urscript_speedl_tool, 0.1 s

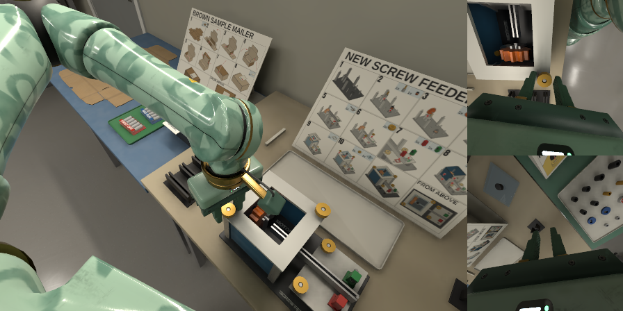R 546 322 31, 0 100 0, 26 0 -96, 22. L -11 396 200, 0 100 0, -83 0 -55, 35. Base. Camera 1383, 0 76 65, 100 0 0

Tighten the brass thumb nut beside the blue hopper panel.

speedl(in_tool([0.000, 0.000, 0.000, 0.00, 0.00, 0.00]), a=5) # right
rq_move(205) # right
speedl(in_tool([0.003, -0.001, -0.001, 0.01, 0.00, -2.00]), a=5) # left
rq_move(174) # left
set_base([0.000, 0.000, 0.00])
